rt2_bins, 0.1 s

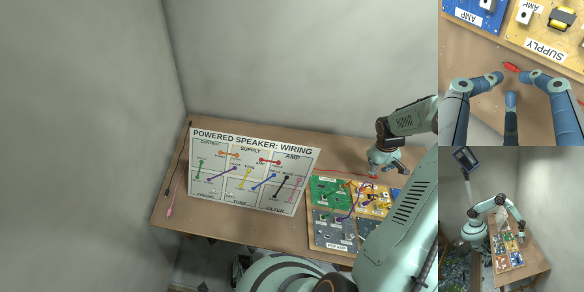R 483 -339 71, -6 -40 -91, 14 90 -40, 27, tips 0 -21 147, 19 11 146, -19 11 146. Base. Camera 37 224 754, 53 11 -84, 20 -98 0

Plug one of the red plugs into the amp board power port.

0 128 128 124 127 128 129 207 128 128 128 128 128 128 128 128 128 128 128 128
